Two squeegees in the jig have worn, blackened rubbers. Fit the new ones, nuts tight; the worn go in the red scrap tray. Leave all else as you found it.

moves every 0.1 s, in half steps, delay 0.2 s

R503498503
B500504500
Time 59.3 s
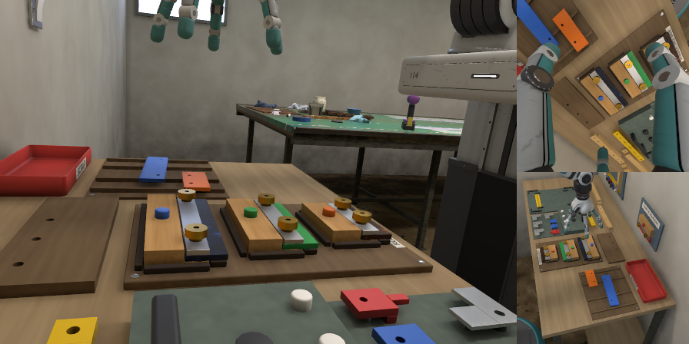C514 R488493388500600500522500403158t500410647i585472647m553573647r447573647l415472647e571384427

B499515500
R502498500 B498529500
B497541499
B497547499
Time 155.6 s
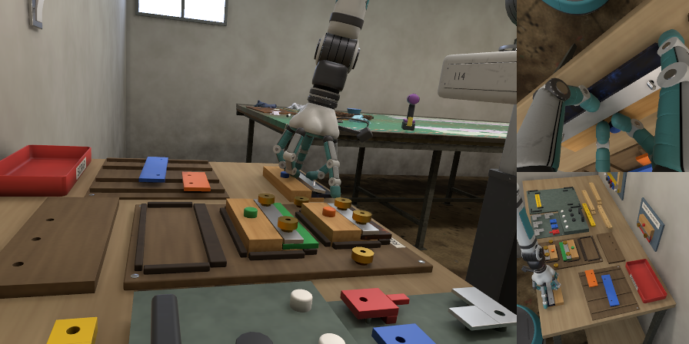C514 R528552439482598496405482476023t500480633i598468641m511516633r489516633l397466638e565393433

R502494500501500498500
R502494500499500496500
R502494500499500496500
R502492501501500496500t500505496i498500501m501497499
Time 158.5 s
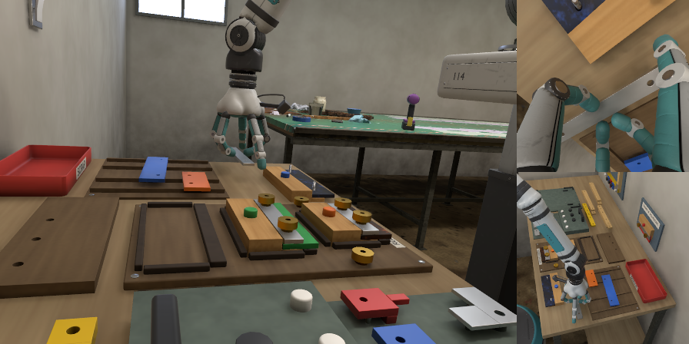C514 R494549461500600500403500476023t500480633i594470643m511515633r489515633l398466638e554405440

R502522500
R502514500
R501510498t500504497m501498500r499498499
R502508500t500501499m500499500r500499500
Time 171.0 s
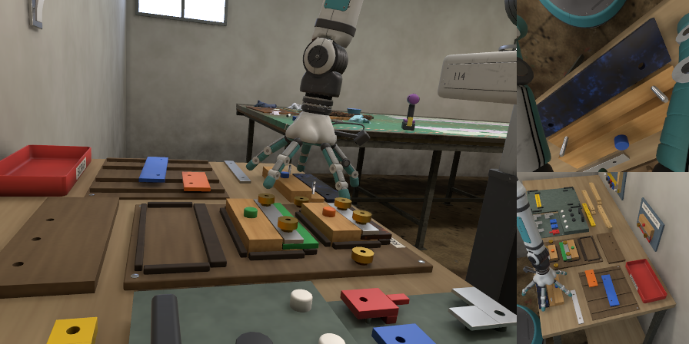C514 R529556439493600498403493477158t500383627i612463629m570595629r430596629l388463629e562395433

R502458500
R502446500
R500440502
R500450502
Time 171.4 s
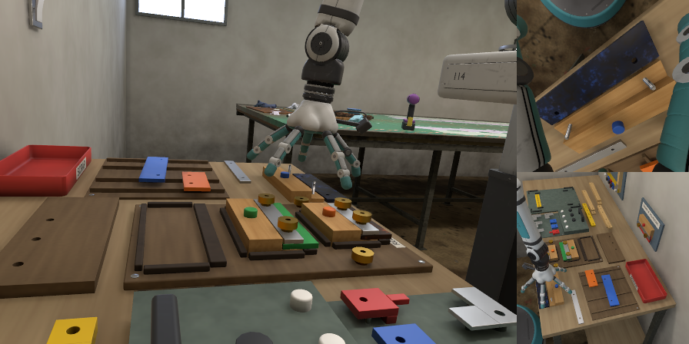C514 R529548439493600498403492477158t500383627i612463629m570595629r430596629l388463629e569389430

R502466501
R502482500
hold
hold
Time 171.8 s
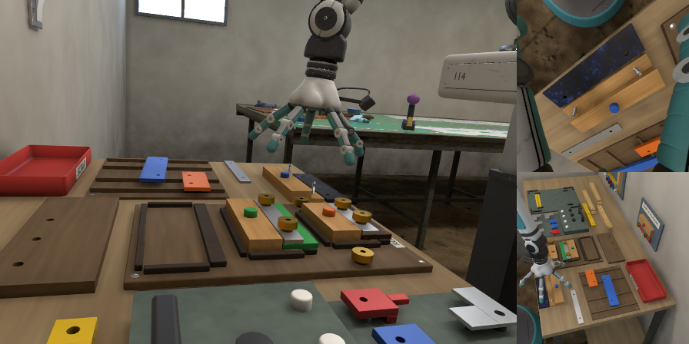C514 R529539439493600498403492476158t500383627i612463629m570595629r430596629l388463629e576384428

hold
Rt500501501m499499501r501499501
R502498501t500507506m495494506r505493506
Rt500516514m489486513r511486513
Rt500523516i499500501m486481515r514481515l501501501
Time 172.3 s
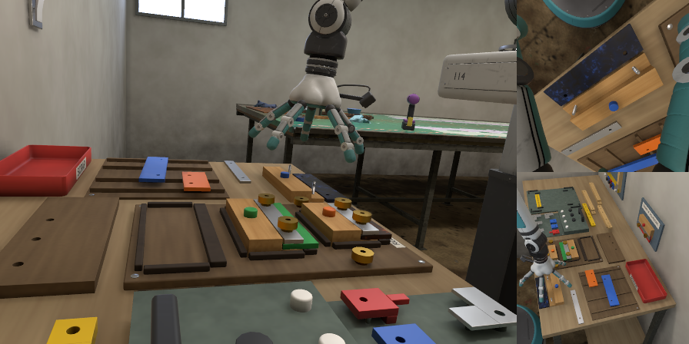C514 R529539439493600498403493476158t500384628i612463629m569595629r431595629l388463629e576384428

Rt500520513i499501502m487483513r512483512l501501502
Rr508489507
Ri501500500l500500501
Rl499500499
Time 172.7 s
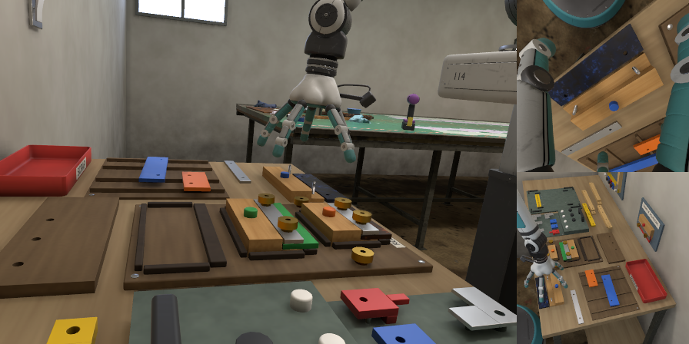C514 R529539439493600498403493476158t500409646i612464630m554575646r446575645l388464630e576384428

hold
R500498500t500503500m498497500r502497500
R498500500t500507500m496494500r504494500
R496500499t500510500m495492500r506492500
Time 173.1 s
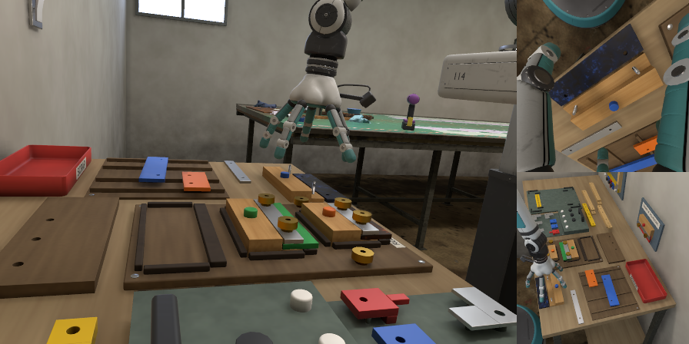C514 R529538439493600498403493477158t500411647i613463629m552572647r447572647l390465632e576384428

R496500499500500498500t500510500m494491500r506491500
R496500499t500509500m494491500r506491500
R496500499501500498500t500507500m494492500r506491500
R496498499t500505500m494492500r507491500
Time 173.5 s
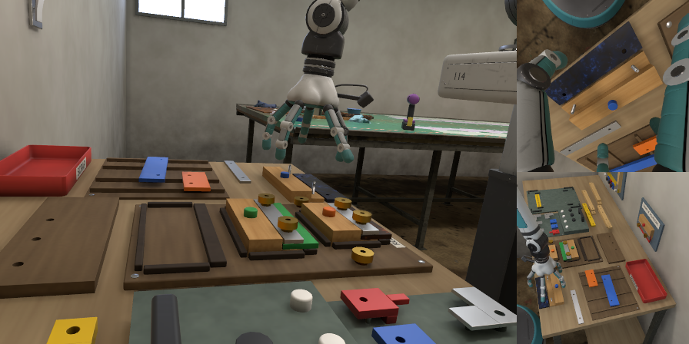C514 R528539439494600498403493477140t500422647i613463629m546563647r454563647l391465633e576385428

R494498499t500505500m494492500r507491500
R494500499t500506500m494492500r507491500
R494500499500498498500t500507500m494492500r507491500
R494500499t500508500m494491500r507491500
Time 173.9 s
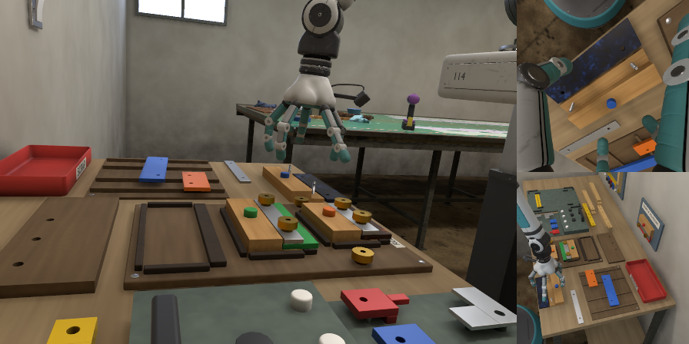C514 R526539439495600499403494477115t500431647i613463629m538552647r463551647l391465633e574385428

R494500499t500508500m494491500r507491500
R494500499501500498500t500508500m493491500r507490500
R493500497t500508499m493491499r507490496
R493500497t500508500m493491495r507490492
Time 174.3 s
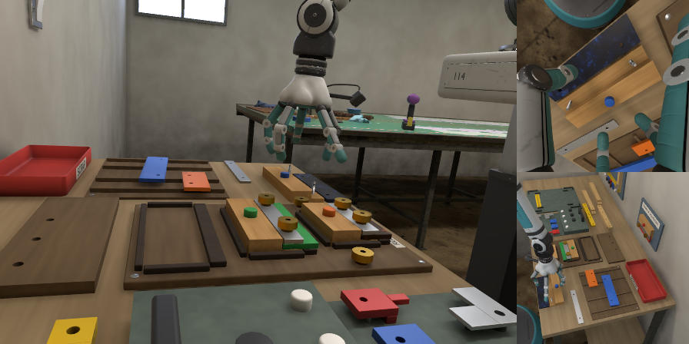C514 R525539438496600499403496476092t500440647i613463629m531542647r471540647l391465633e573386428

R492500500t500509500m493490491r506491490
R492500500500502498500t500510500m496494494r503496494
R494500499t500511496m497496494r502498496
R496500499501500498500t500512492m498498496
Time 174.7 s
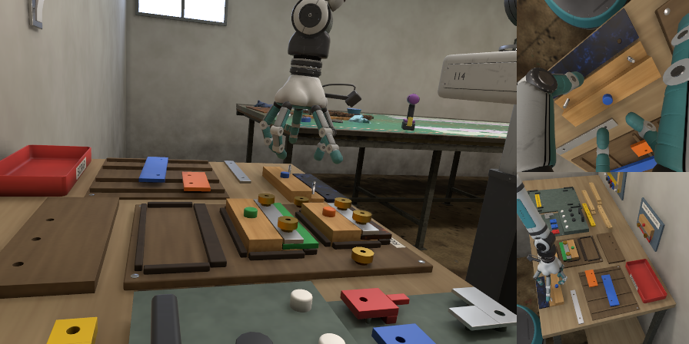C514 R523540438497600499403497476066t500451647i613463629m522531640r479529637l391465633e571387427

R496500499m499499498r501499499
R496502499t500502502i499500501m498497498r502497499l497499497
R496502499t500500499i500500499m500500499r499500500l496498496
R496500501500500498500t500503496m501500500r499500500
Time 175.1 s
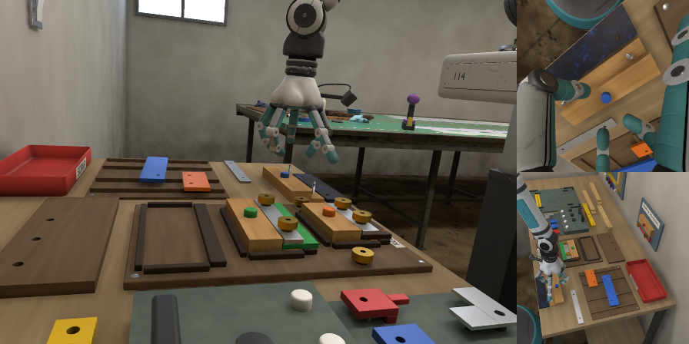C514 R522540438499600500403499476056t500463640i613463629m521529637r480528636l391465633e570388427

R496500501t500505495i499500500m499498499r501499499l497499497
R498502500t500501498i502499498m500501500r500501500l496499496
R498502499t500500499i502499498
Rr499501501
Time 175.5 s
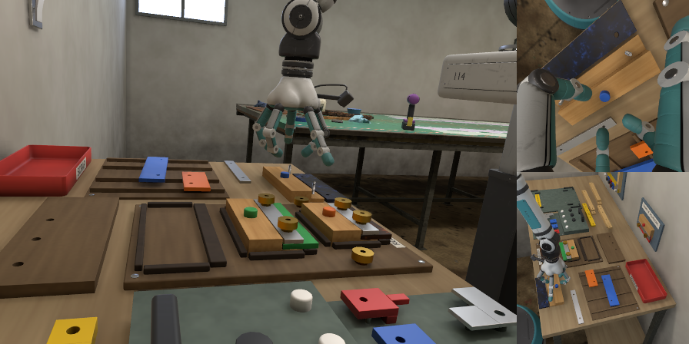C514 R520541437500600500403500476052t500466637i609465633m520527636r480527635l390464632e569389427

R500502500t500500499i504499496
R500504500
R500504500
R500504502i503499498
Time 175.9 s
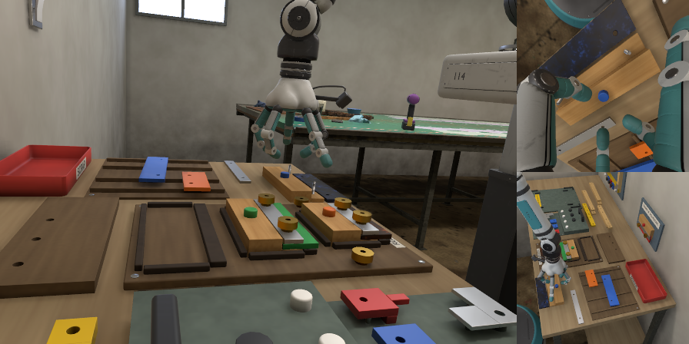C514 R520542437500600500403500476054t500465636i610464632m520529636r479528636l389464631e568390427

R502504501
R502504501i503499497
R502504500
R500504500
